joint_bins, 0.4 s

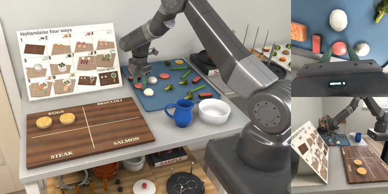R joints -21 67 57 0 55 89, 686 175 19, 0 0 -100, -93 -38 0, 52. Torso joints 517. Base. Camera -384 551 696, 78 -30 -55, -34 -94 3

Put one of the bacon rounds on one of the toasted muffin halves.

128 126 128 128 129 128 116 128 128 128 128
